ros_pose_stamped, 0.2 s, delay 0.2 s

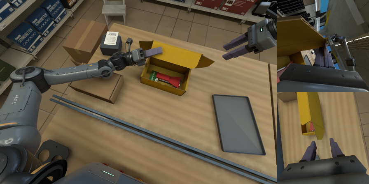R 646 -223 1104, -2 45 -89, 100 1 -2, 46. L 586 51 1067, 42 -87 27, -54 0 84, 6. Base. Camera 213 19 1466, 34 12 -93, 34 -94 0
right_pose: {position: {x: 0.6458, y: -0.2229, z: 1.1043}, orientation: {x: -0.686, y: -0.690, z: -0.157, w: 0.171}}
right_gripper: {position: 0.0460}
left_pose: {position: {x: 0.5856, y: 0.0505, z: 1.0674}, orientation: {x: 0.605, y: -0.014, z: 0.367, w: 0.706}}
left_gripper: {position: 0.0064}
base: {forward: 0.0000, left: 0.0000, turn_left: 0.000}

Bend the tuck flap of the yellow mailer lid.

right_pose: {position: {x: 0.6473, y: -0.2208, z: 1.1028}, orientation: {x: -0.686, y: -0.690, z: -0.157, w: 0.172}}
left_pose: {position: {x: 0.5880, y: 0.0496, z: 1.0761}, orientation: {x: 0.649, y: 0.077, z: 0.286, w: 0.701}}
left_gripper: {position: 0.0005}
base: {forward: 0.0000, left: 0.0001, turn_left: 0.000}
